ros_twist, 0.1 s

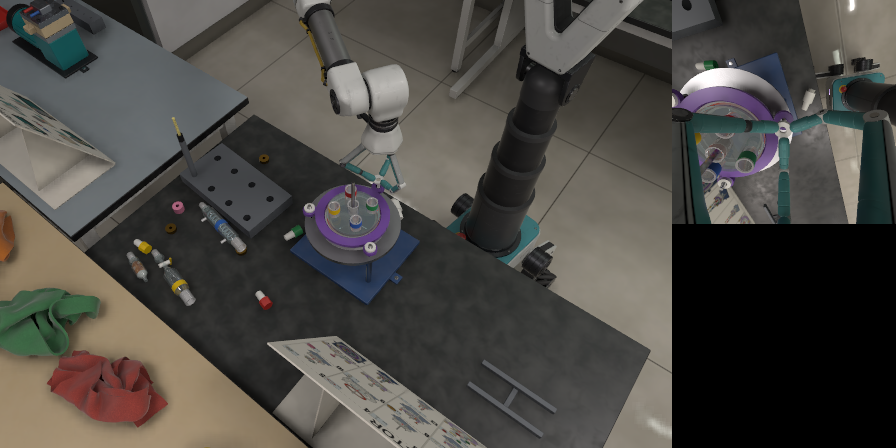R 427 -121 160, 0 0 -100, -78 63 0, 16, tips 0 -14 166, 13 8 166, -13 7 167. Base. Camera 1001 399 1130, -37 -43 -82, -74 67 -2

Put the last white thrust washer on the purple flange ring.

twist: {linear: {x: 0.000, y: 0.004, z: -0.016}, angular: {x: 0.00, y: 0.00, z: 0.00}}
gripper: {position: 0.001}
thumb: {thumb_x: 0.000, thumb_y: 0.000, thumb_z: 0.000}
index: {index_x: 0.000, index_y: 0.000, index_z: 0.000}
middle: {middle_x: 0.000, middle_y: 0.000, middle_z: 0.000}
cmd_vel: {linear: {x: 0.000, y: 0.000}, angular: {z: 0.00}}
